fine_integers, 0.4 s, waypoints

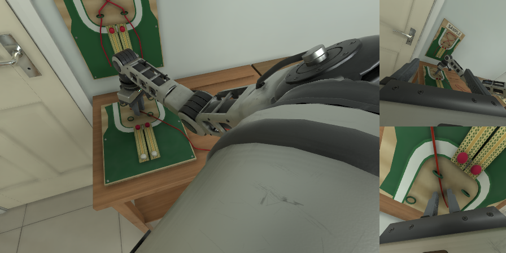R 540 -321 824, 3 1 -100, -25 97 0, 22. L 398 93 1147, 55 -83 -7, -78 -54 32, 110. Base. Head -52 52. Camera 86 -59 1342, 38 -48 -79, -78 -62 0
54030,-32136,82378,-3879,30858,71,2185,39806,9345,114712,17363,-5916,13527,11000,0,0,0,-9025,9072

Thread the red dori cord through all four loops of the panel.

54023,-32139,82173,-3883,30848,79,0,39847,9325,114689,17368,-5914,13520,11000,-4,-3,-2,-9007,9062
